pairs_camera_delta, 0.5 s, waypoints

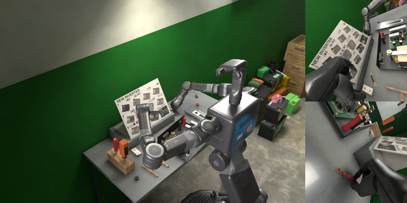R 176 74 2248, -30 68 67, -47 51 -72, 0, tips 15 38 124, 16 56 125, 6 44 67, -9 40 60, -21 40 54. L -33 145 1716, 1 82 58, -3 58 -82, 42, tips 15 -8 124, 14 -85 125, 7 -44 75, -10 -40 66, -21 -39 60. Base. Camera 1375, -1 -82 -57

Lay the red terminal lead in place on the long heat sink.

R: position x=+6 y=-60 z=-58 rotation rx=-0.1 ry=+8.9 rz=+6.5 thumb thumb_x=+2 thumb_y=+10 thumb_z=-3 index index_x=+1 index_y=-9 index_z=-3 middle middle_x=+0 middle_y=+1 middle_z=-4 ring ring_x=-1 ring_y=+2 ring_z=-3 little little_x=+0 little_y=+1 little_z=-3 | L: position x=+0 y=+0 z=+0 rotation rx=+0.0 ry=+0.0 rz=+0.0 grip=+1 thumb thumb_x=+0 thumb_y=+1 thumb_z=+0 middle middle_x=+0 middle_y=+0 middle_z=+0 ring ring_x=+0 ring_y=+0 ring_z=+0 little little_x=+1 little_y=+0 little_z=-1 | base forward=+0 left=+0 turn_left=+0.0
